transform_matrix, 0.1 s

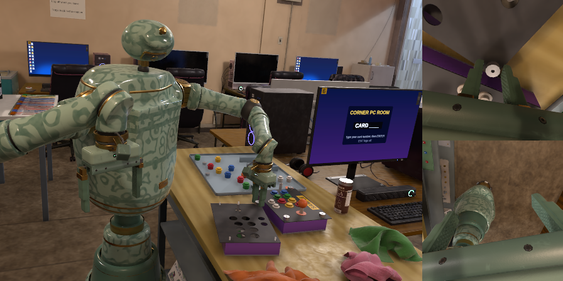R 274 -436 1111, 0 1 -100, -40 -92 -1, 110. L 450 164 907, 0 0 -100, -82 58 0, 28. Base. Camera 742 -1028 1463, -37 89 -27, 91 40 7
right matrix: 0.918 -0.396 0.004 0.274 -0.396 -0.918 0.010 -0.436 0.000 -0.011 -1.000 1.111; gripper: 0.110
left matrix: -0.579 -0.815 0.000 0.450 -0.815 0.579 0.003 0.164 -0.003 0.002 -1.000 0.907; gripper: 0.028
base: 0.000 0.000 0.000

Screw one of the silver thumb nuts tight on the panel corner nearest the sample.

left matrix: -0.364 -0.931 -0.001 0.451 -0.931 0.364 0.003 0.164 -0.003 0.002 -1.000 0.908; gripper: 0.000
